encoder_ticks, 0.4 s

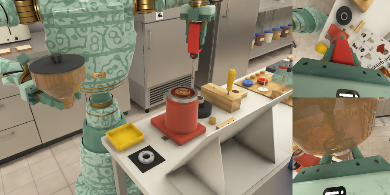R joints 89 56 -112 120 132 28 112, 516 -104 1080, 69 70 -18, 71 -70 1, 52. L joints 106 82 -83 128 149 -129 45, 331 357 1146, 1 -1 -100, 76 65 0, 42. Torso joints 383. Base. Camera 1086 -38 1374, -85 22 -49, 27 96 -3
3057,2683,775,3411,3555,2370,3320,52,3257,2979,1109,3507,3746,582,2555,42,383,0,0,2048

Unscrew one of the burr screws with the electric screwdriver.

3059,2684,774,3413,3554,2372,3320,41,3255,2838,1083,3425,3700,622,2609,32,383,0,0,2048
